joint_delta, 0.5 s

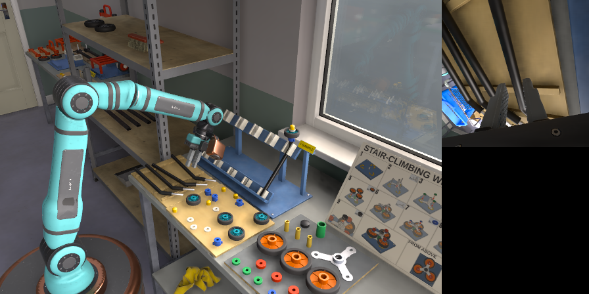R joints -78 11 105 -2 93 93, 188 548 54, -6 -49 -87, 23 84 -49, 22. Base. Camera 1237 -387 924, -60 63 -49, 74 68 -2

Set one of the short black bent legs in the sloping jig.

R502496531499473500500 B500500500
